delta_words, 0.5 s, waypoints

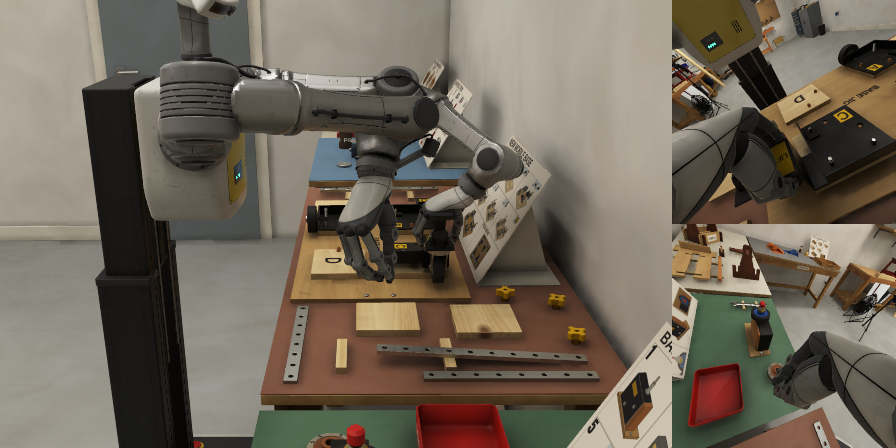R 68 435 1032, 28 96 -5, -65 15 -75, 0, tips 18 45 134, 26 55 136, 6 56 134, -11 55 131. L 219 579 1540, -2 99 15, 100 2 -1, 38, tips 14 -21 133, 24 -80 135, 7 -71 135, -11 -76 131. Base. Camera 1508, -1 33 95, 100 2 0

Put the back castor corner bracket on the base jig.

R up 1 tipaway 0t500501499i499498499r500499500 L left 2 down 8 tipaway 1 close 15t502471493i500513497m499509497r500503499 B500499500
